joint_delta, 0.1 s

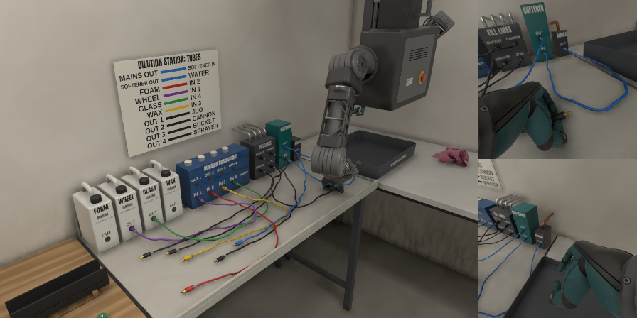R joints 4 111 -49 137 65 -11 55, 303 -305 255, -22 41 -89, 98 10 -20, 11, tips 17 29 106, 18 65 108, 7 43 74, -10 40 66. L joints -16 38 -66 107 -45 -42 106, 176 35 -5, 0 -40 -92, -100 2 0, 9, tips 18 -29 105, 18 -64 106, 7 -43 74, -10 -40 66. Torso joints 546. Base. Camera -599 1339 789, 68 -62 -39, -68 -73 -3

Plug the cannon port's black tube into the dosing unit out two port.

R499503501501502502499501t500500500i500500500m500500500r500500500 L500497500492497502503495t499496501i500503501m500500500r500500500 B500500500
